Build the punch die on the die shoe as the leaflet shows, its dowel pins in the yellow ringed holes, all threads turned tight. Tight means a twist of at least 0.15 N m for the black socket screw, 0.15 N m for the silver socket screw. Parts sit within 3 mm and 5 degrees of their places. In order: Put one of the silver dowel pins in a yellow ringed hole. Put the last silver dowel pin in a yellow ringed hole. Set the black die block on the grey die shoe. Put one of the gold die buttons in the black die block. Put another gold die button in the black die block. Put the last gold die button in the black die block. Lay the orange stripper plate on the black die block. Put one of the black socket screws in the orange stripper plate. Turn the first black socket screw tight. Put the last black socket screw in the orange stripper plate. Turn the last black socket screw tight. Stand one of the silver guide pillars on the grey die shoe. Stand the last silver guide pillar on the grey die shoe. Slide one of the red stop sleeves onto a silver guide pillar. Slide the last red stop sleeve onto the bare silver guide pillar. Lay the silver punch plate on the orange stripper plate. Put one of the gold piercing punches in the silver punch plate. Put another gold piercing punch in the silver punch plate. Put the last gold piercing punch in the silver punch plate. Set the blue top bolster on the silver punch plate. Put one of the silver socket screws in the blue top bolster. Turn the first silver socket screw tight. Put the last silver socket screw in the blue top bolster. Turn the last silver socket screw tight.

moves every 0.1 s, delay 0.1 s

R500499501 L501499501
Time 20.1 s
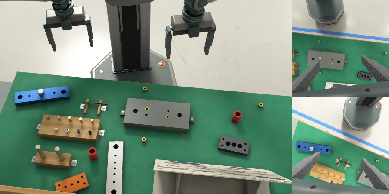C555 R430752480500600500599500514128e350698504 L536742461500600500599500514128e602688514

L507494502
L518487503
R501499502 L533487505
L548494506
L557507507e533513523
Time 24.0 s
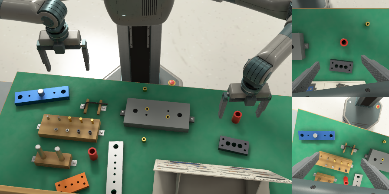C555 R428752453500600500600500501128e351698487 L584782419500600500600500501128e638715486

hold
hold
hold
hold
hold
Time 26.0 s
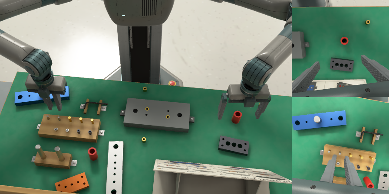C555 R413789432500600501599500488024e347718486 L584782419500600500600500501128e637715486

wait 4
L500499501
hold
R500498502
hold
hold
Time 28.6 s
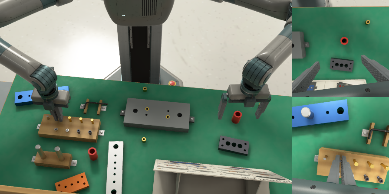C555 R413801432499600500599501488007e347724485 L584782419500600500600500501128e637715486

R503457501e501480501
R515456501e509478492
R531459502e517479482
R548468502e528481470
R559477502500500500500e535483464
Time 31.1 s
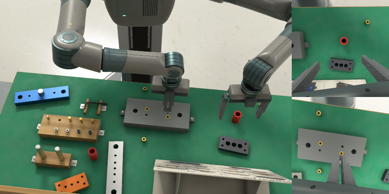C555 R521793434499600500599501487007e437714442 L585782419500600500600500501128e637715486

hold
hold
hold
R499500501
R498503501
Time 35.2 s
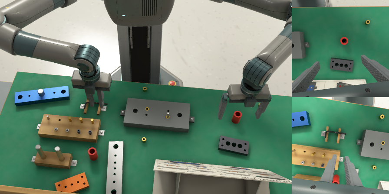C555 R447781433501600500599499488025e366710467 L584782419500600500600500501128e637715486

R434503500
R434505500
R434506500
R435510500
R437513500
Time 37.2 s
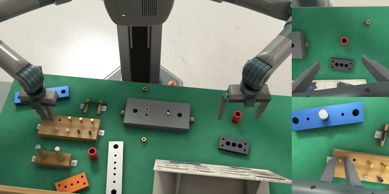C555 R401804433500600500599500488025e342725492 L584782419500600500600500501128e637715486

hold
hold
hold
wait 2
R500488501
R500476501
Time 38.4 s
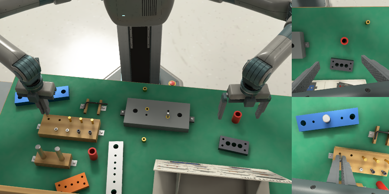C555 R406788433500600500599500488007e343718491 L584782419500600500600500501128e637716486

R560477508e528482465
R566485509e533484461
R567490509e537485460
R568494509e541487459
R568496509e545490459
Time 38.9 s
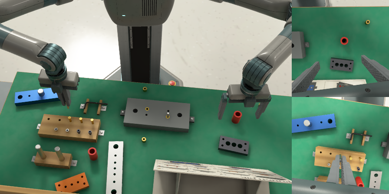C555 R432781436499600500599501487007e357711475 L584782419500600500600500501128e637715486

R568498509e547489461
R568500509
R568501509
R567502509
R567504509e557496469
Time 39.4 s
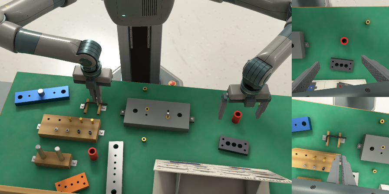C555 R458781439499600501599501487007e380707458 L584782419500600500600500501128e637715486

R567506509
R566509509
R565512509
R563519508
R557525508e556515483
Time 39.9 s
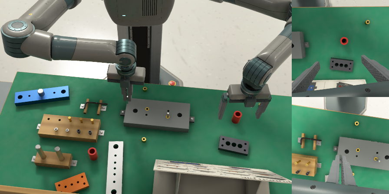C555 R487785442499600501599501488007e406708447 L584782419500600500600500501128e637715486

R540529506e541517488
R522528504
R508519502
hold
R499502501
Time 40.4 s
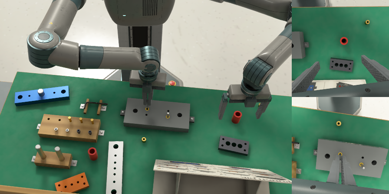C555 R501795443499600500599501487007e417713444 L584782419500600500600500501128e637715486

hold
hold
hold
hold
R497499501
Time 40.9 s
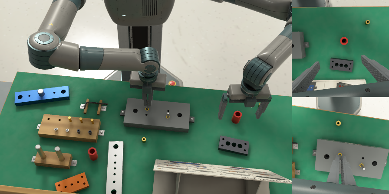C555 R501796443500600500599501488007e417713444 L584782419500600500600500501128e637715486

hold
hold
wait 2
R499500501
R500502501
R500504501
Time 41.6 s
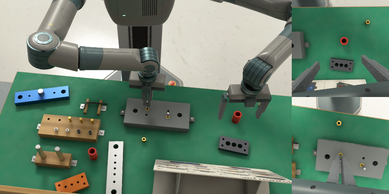C555 R500796443500600500599501488007e417713444 L584782419500600500600500501128e637715486

R500506501
R499506501
R499506501
R499506501
R499508501
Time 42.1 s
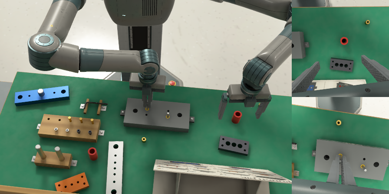C555 R500799443499600500599501488007e417715443 L584782419500600500600500501128e637715486

R499507501
R499507501
R499506501
R499506501
R499504501
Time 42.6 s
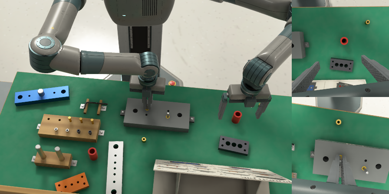C555 R500802443500600500599501488007e417717443 L584782419500600500600500501128e637715486

hold
hold
R499500501499500499511 L499497498500495500460
R499498501 L499496495500489500460
R499489501 L498498491500482500460
R499477500 L498501488500479499500
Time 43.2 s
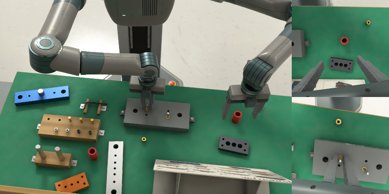C555 R500802443500600500599500488018e417717443 L584781418500600500600500509077e637715485

R496463500 L498505486500477499500
R490455500 L498507486500476500500
R477452498e477471510 L498508487499476500500
R464455496e465474513 L499509488499476500500
R452462495e454481516 L499510489499477500500
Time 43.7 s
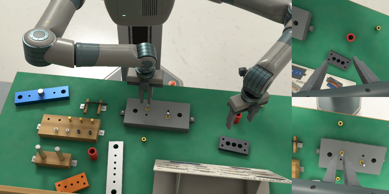C555 R496787442500600499599500488018e410707446 L584784412500600500591500542076e633716481

R445470494e448489518 L498511489500477500500
R441478493e446494520 L498511490500476500500
R439484492e445497523 L498512491500476499500
R437490493e447502524 L499512492499476499500
R437495493e447506526 L499513493499477500500
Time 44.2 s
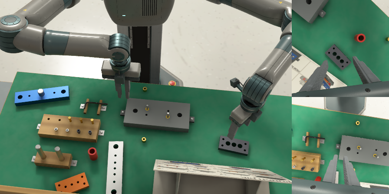C555 R473776439501600499599499488018e386703456 L584789407500600501571499570076e631718478

R437501493e449510527 L499514493499477500500
R440509493 L499515494500476500500
R452517495 L499515495500476500500
R467521497 L499515497500477500500e495505494
R483517499 L500513499499480500500e496503495
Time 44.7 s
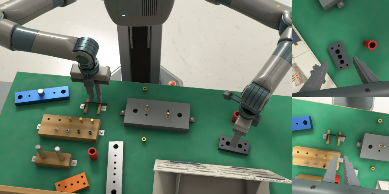C555 R449779436501600500599499488018e367709466 L583796404500600501542500591076e629720475

L500511500499484500500
L500506500499490500500
hold
hold
R499499501
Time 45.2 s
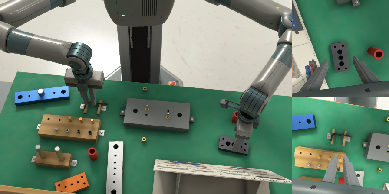C555 R446782436500600500599500488018e366710467 L583800404500600500525500597076e629721475

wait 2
L500514502
L500529502
L500538502
L500533501
L500520501
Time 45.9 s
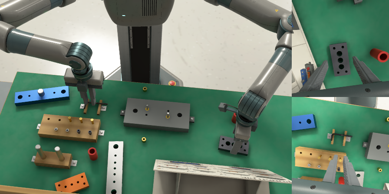C555 R446782436500600500599500488018e366710467 L584809404500600500525500597076e629726474

hold
hold
L500499501500500500460
L500499501500500500460
L499499501500500500460
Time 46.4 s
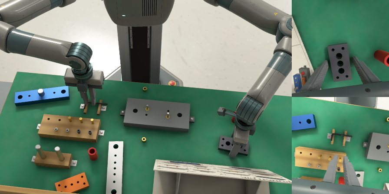C555 R446782436500600500599500488018e366710467 L584812404500600500525500597056e629727474

L499499501500500500490
L499499501500500500490
L499499501500500500490
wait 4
L499488501
L498476502
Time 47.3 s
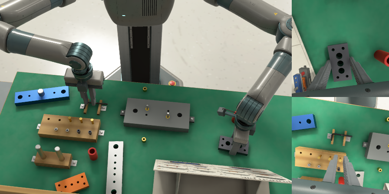C555 R446782436500600500599500488018e366710467 L584812404500600500525500597056e629727474

L489460505
L477451511499498500500
L463451518e492474495
L454457522500497500500
L447466525500497500500
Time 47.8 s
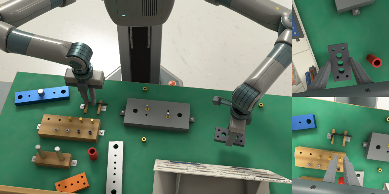C555 R446782436500600500599500488018e366710467 L574796409500600499524501597056e628718474

L444474527501497500500
L443479527500497500500
L442482528
L441485529500497500500e473488480
L441488529e471489479
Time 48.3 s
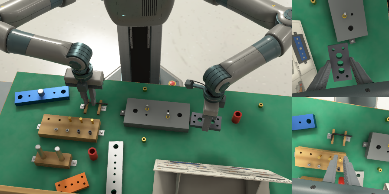C555 R446782436500600500599500488018e366710467 L547787421501600500519500598056e620713468

L441491528500497501500e467489478
L441493528500497501500e464491477
L441497529e462492477
L441500529500498500500e458494476
L443508528500498500500e456499476
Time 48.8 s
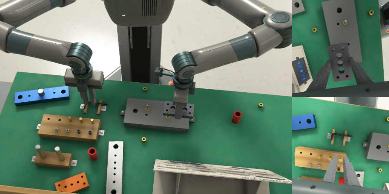C555 R446782436500600500599500488018e366710467 L525786432500600500515500599056e605708459

L448516525500497500500e457506477
L463522519e470511483
L480523511e482515489
L493515505e495512495
L499507502e499507498
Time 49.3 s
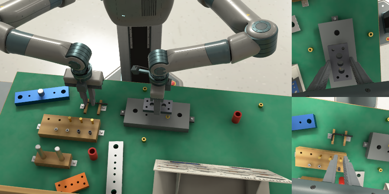C555 R446782436500600500599500488018e366710467 L510795439501600500513500599056e592712452

Le499503499
hold
hold
hold
L501500501
L501502502501499501500
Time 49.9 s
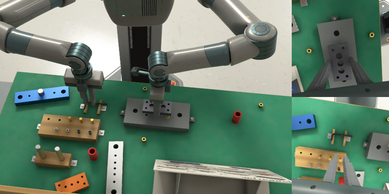C555 R446782436500600500599500488018e366710467 L510796438500600500513500599056e592713452

L501504502
L501504501
L501504501500500500500
L501504501
L501504501
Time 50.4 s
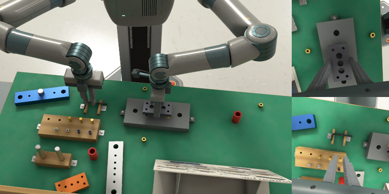C555 R446782436500600500599500488018e366710467 L510799438500600501512499599056e593715452

L500505501
L500505501
L500505501e498502499
L501504502
L500504502
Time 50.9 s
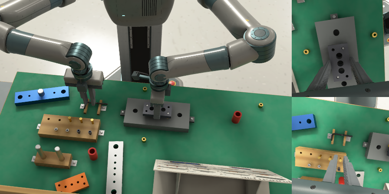C555 R446782436500600500599500488018e366710467 L510802438500600501512499599056e592716451

L500504502
L500505501
L501504501
L501502501
L501500501
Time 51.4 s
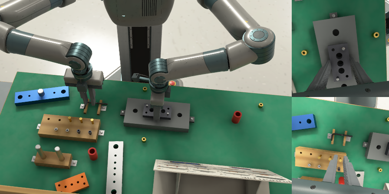C555 R446782436500600500599500488018e366710467 L510804439500600500512500599056e592718451

hold
hold
L501501501500500500511
R502498500500500500517 L500498501
R510489497 L500488501
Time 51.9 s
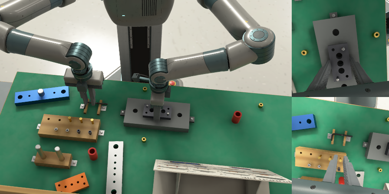C555 R446782436500600500599500488020e366710467 L510805439500600500512500599067e592718451

R520480492500501501500 L501475501
R535478484 L506463502
R548484478500502501500e547487472 L515457503500500500467
R556494474500502500500e555493469 L532461504500501500500
R559502473500503500500e559498469 L549470506
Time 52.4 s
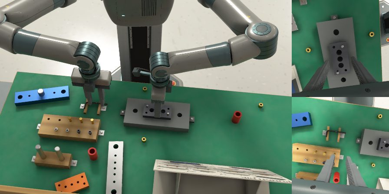C555 R457776430500600500599500486035e381706458 L513793439500600500512500599049e597710454

R559510473e559505471 L561481508500502500500
R558515474499502500500 L566487509
R556521474499502499500 L567492509e556502540
R553527475499503499500 L567494509501501500500e554504543
R548535477 L568496509501502499500
